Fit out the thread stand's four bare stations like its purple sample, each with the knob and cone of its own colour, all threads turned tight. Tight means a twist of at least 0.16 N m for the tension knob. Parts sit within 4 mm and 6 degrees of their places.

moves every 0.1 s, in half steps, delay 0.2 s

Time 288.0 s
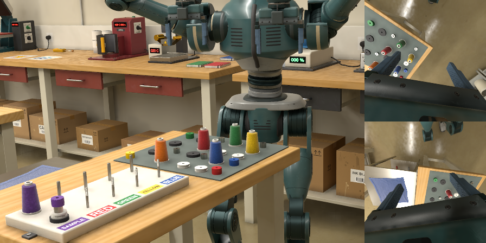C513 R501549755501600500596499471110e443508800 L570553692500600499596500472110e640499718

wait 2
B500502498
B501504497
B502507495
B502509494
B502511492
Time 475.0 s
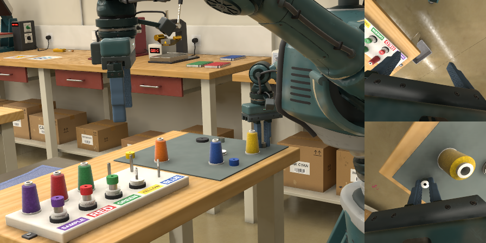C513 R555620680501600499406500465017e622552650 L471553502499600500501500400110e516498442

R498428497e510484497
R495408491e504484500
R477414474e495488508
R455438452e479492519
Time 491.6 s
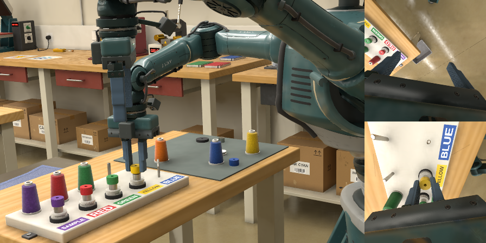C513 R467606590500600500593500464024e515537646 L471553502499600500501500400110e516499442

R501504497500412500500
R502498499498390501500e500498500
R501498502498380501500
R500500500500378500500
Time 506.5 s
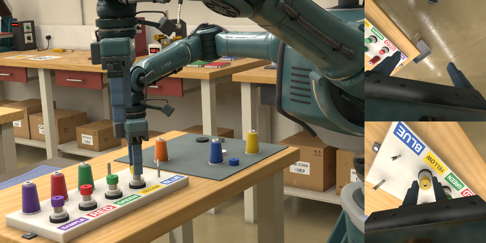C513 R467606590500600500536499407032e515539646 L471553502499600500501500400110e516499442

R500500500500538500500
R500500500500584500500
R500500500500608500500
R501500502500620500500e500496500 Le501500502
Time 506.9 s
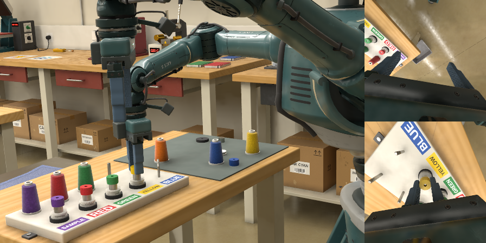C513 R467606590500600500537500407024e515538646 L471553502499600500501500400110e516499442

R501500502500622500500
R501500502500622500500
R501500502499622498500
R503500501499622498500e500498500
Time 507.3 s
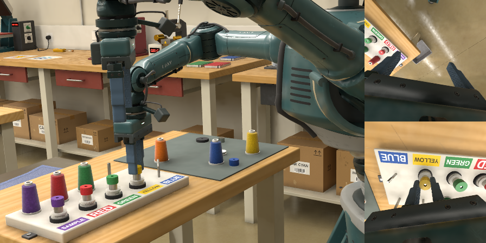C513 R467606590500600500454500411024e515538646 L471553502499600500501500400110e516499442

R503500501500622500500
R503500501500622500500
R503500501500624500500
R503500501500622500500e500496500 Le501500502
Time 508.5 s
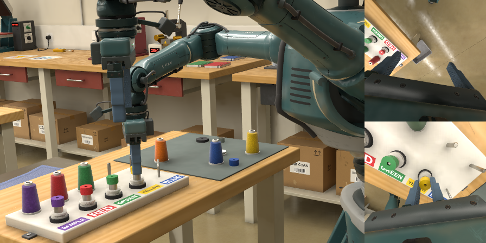C513 R467607590500600500495500600024e515538646 L471553502499600500501500400110e517499442

R499498498500622500500
R500498500500622500500
R500498500500622500500
R500498500500622500500
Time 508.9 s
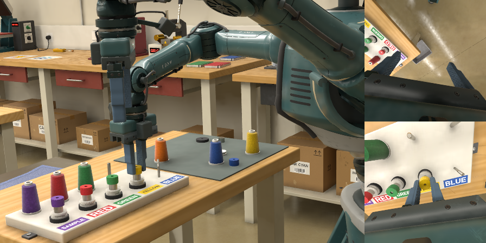C513 R468607590500600500573500568023e515537646 L471553502499600500501500400110e517499442

R500498500500618500500e500496500
R500498500499600498500
R501498502500576500500
R501498502500544500500
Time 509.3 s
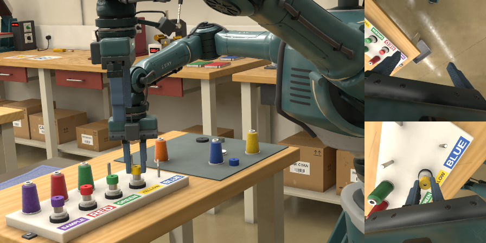C513 R467607590500600500600500491023e515538646 L471553502499600500501500400110e517499442

hold
hold
R501498502500500500500
R501498502500496500510
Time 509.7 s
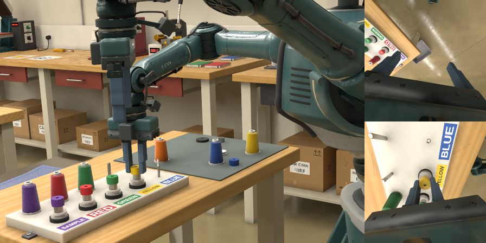C513 R467607590500600500593500464023e515538646 L471553502499600500501500400110e517499442

R503498501500474500509
R503498501500446500500
R500500500500416500500
R500500500500396500500e499496498
R500500500500386500500
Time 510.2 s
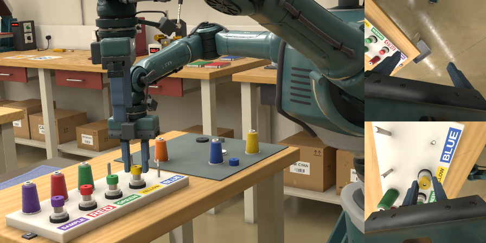C513 R468606590500600500598500482032e515538646 L471553502499600500501500400110e517499442

R502500499500382500500
R502502499500382500500
R500500500500382500500
R500500500500382500500e500498500
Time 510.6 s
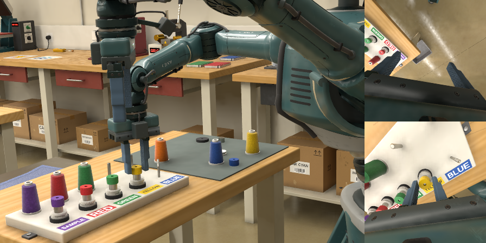C513 R468606590500600500583500556032e515538646 L471553502499600500501500400110e517499442

R500500500499384503500
R500500500498384501500
R501500502500382500500
R498500501500382500500e499494498
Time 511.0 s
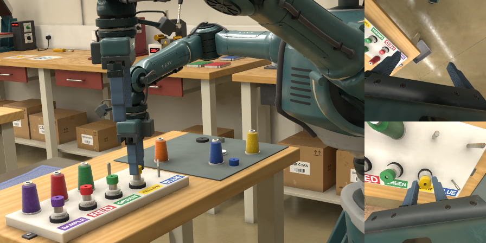C513 R468606590500600500513500599032e515538646 L471553502499600500501500400110e517498442

R500500500500384500500
R500498500501384502500
R501500502501382502500
R499500503500382500500
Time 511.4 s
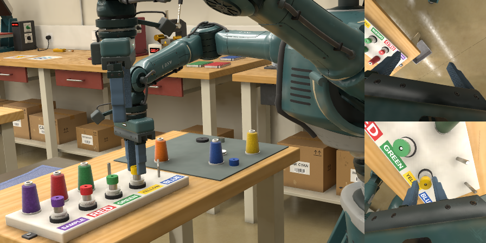C513 R468606590501600500435501576032e515538646 L471553502499600500501500400110e517499442

R498500501500386500500
R500500500500404500500
R500500500500432500468e499494498
R500500500500486500500
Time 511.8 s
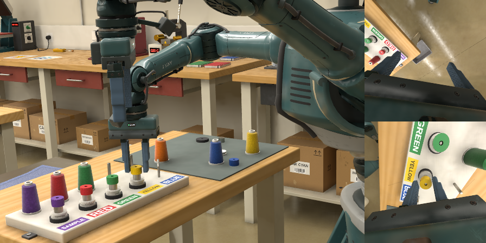C513 R468606590500600500400500503032e515538646 L471553502499600500501500400110e517499442

R499500498500538500500
R503500501499582498500
R503500501499606498500
R504500500499618498500
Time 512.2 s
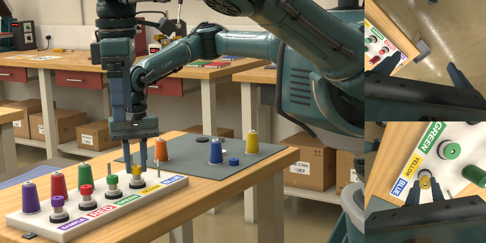C513 R467606590500600500401500487025e515538646 L471553502499600500501500400110e517499442

R503500498499620498500e499494498
R503500498499622498500
R503500498499622498500
R502500499499620498500
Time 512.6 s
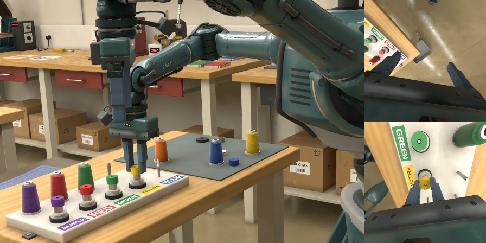C513 R467606590500600500421500562024e516538646 L471553502499600500501500400110e517499442

R502500499499620498500
R502500499499620498500e500498500
R502500499499620498500
R502500499499620498500
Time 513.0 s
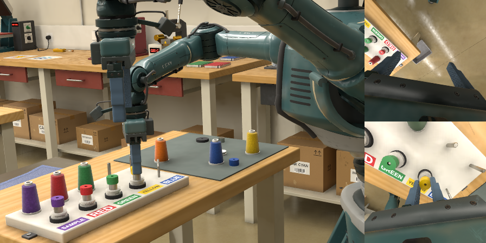C513 R467606590500600500495500600024e515538646 L471553502499600500501500400110e517499442

R502500499499616498500
R502500499500598500500e500498500
R502500499500576500500
R500500500500544500500
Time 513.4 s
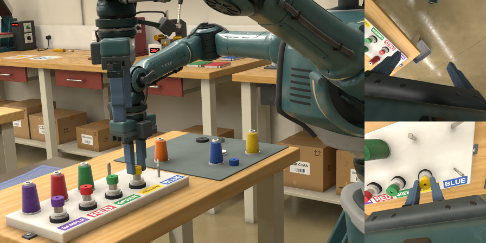C513 R467606590500600500571500570024e515538646 L471553502499600500501500400110e517499442

hold
hold
R501500502500502500500
hold
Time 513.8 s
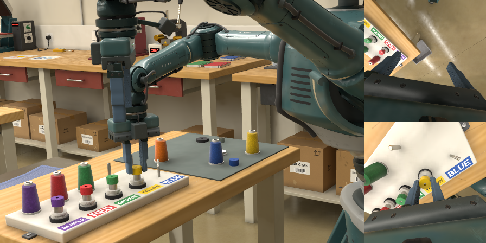C513 R468606590500600500591500542025e515538646 L471553502499600500501500400110e517498442

hold
R499500503500540500500
R499500503500572500500
R499500503500558500500e499496498
R500500500500524500500
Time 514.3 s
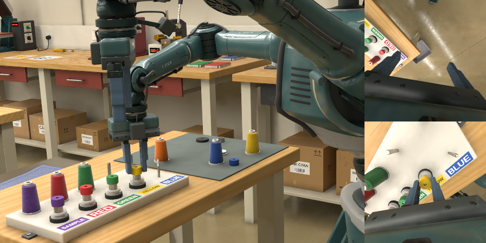C513 R467606590500600500597500525025e515538646 L471553502499600500501500400110e517498442

hold
hold
R502500499500538500500
R502500499500570500500
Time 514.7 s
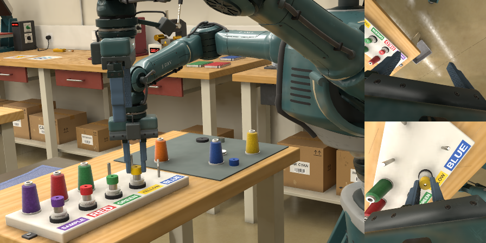C513 R467606590500600500600500506024e515538646 L471553502499600500501500400110e517499442

R500500500500558500500
R501500502500526500500
hold
hold
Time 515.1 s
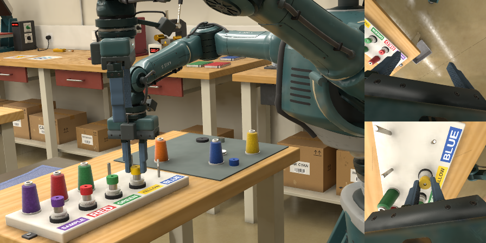C513 R467606590500600500597500474025e515538646 L471553502499600500501500400110e517499442

R501500502500502500510
R501500502499502498509
hold
R499498498500500500500
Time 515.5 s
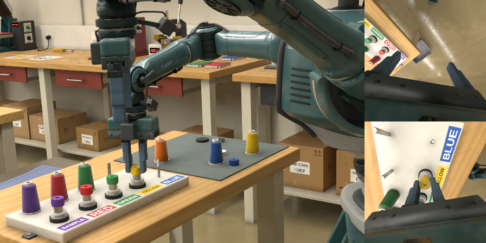C513 R467606590500600500596500473029e515538646 L471553502499600500501500400110e517499442

hold
hold
R500500500
hold
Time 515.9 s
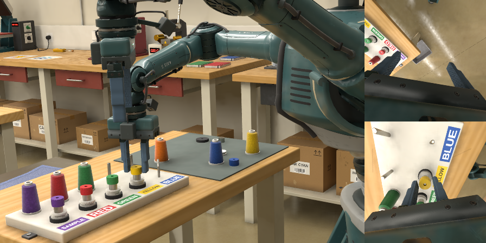C513 R467606590500600500596500472034e515538646 L471553502499600500501500400110e517499442

hold
R501484502500498500500
R505466504500496500500
R516458516500484500500
R534464533500472500503
R553478554500466500500
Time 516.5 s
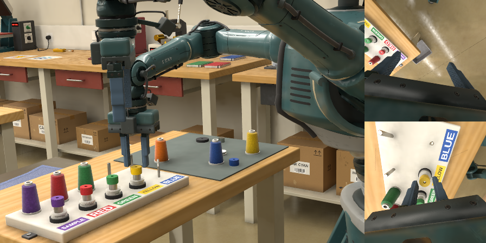C513 R468602590500600500597500475034e516537646 L471553502499600500501500400110e517499442

R570492570500464500500
R578500577500464500500
R579502579500464500503
R579500579502464499500
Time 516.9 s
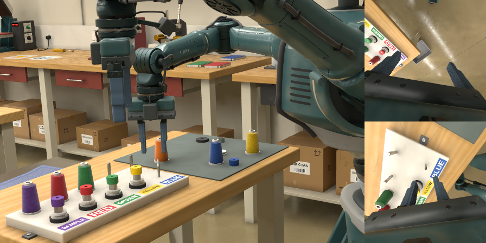C513 R480598602500600500600500499037e527536656 L471553502499600500501500400110e517499442

R579500579502464499500
R578500577500464500500
R577500578500464500503
R578500580501464497500
